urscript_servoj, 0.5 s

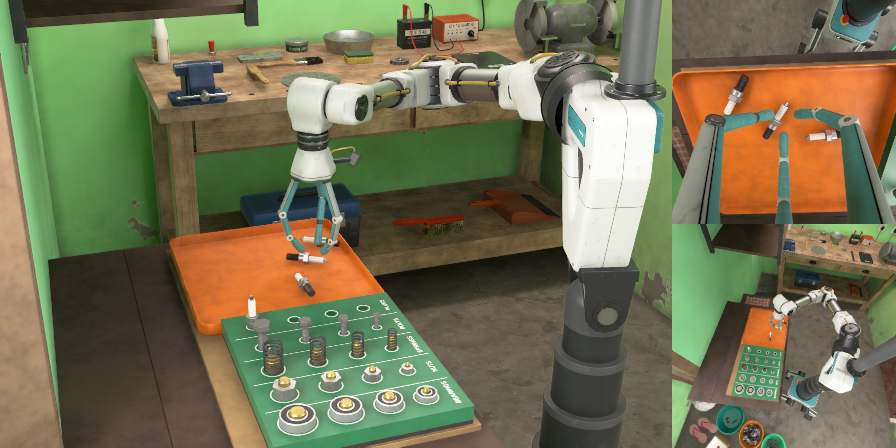R joints 69 59 -68 126 81 -98 -13, 487 -245 61, 0 0 -100, 22 98 0, 35, tips 0 -24 199, 21 12 199, -21 12 199. Torso joints 358. Base. Camera 401 1334 825, 3 -91 -41, -100 -3 -1
servoj([1.2016, 1.0246, -1.1946, 2.1961, 1.4125, -1.7138, -0.2287])
rq_move(203)
set_thumb([0.000, -0.024, 0.199])
set_index([0.021, 0.012, 0.199])
set_middle([-0.021, 0.012, 0.199])
set_torso([0.358])
set_base([0.000, 0.000, 0.0000])

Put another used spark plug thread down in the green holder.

servoj([1.1622, 1.0202, -1.2150, 2.1879, 1.3649, -1.6798, -0.1993])
set_thumb([0.000, -0.023, 0.199])
set_base([0.000, 0.000, 0.0001])
